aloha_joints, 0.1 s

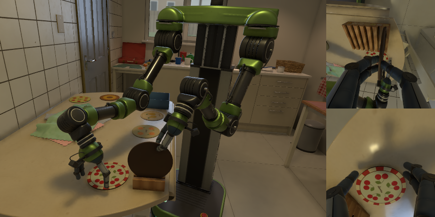R joints 8 41 58 40 -102 89, 692 -237 818, 0 -1 -100, 2 -100 1, 101, tips 0 -59 146, 12 58 146, -12 58 147. L joints -22 23 111 -6 -93 -133, 585 -25 962, 5 -44 -90, 95 30 -9, 0, tips 0 7 144, 12 -9 146, -12 -8 145. Torso joints 547. Base. Camera 1146 203 1342, -86 -35 -36, -40 92 6
[-0.379, 0.407, 1.934, -0.106, -1.618, -2.320, 0.00, 0.000, 0.007, 0.144, 0.012, -0.009, 0.146, -0.012, -0.008, 0.145, 0.137, 0.709, 1.016, 0.700, -1.787, 1.552, 0.80, 0.000, -0.059, 0.146, 0.012, 0.058, 0.146, -0.012, 0.058, 0.147, 0.547, 0.000, 0.000, 0.000]

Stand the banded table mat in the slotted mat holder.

[-0.373, 0.402, 1.908, -0.099, -1.604, -2.317, 0.00, 0.000, -0.018, 0.130, 0.012, 0.016, 0.132, -0.012, 0.016, 0.131, 0.137, 0.709, 1.016, 0.700, -1.786, 1.552, 0.79, 0.000, -0.059, 0.146, 0.012, 0.058, 0.147, -0.012, 0.058, 0.146, 0.547, 0.000, 0.000, 0.000]
